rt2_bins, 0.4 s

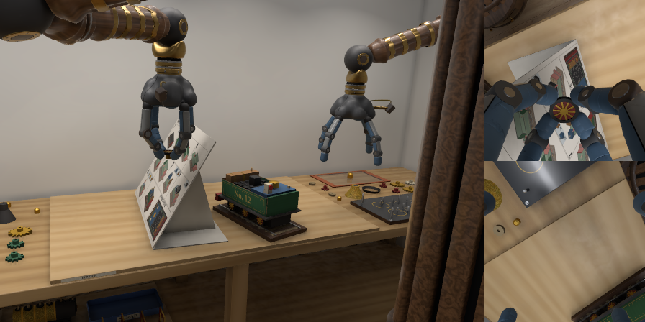R 568 -200 198, 0 0 -100, -24 97 -1, 195, tips 0 -107 179, 107 0 179, 0 107 179, -107 0 179. L 502 380 247, 0 0 -100, -39 92 0, 28, tips 0 23 179, 24 0 179, -1 -25 179, -24 0 179. Base. Camera -449 611 479, 88 -39 -25, -40 -92 5

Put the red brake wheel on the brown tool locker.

0 128 128 128 128 128 128 1 128 128 128 128 128 128 128 128 128 128 128 128 144 94 179 128 128 184 237 128 128 128 128 128 128 128 128 128 128 128 128 128 128 128
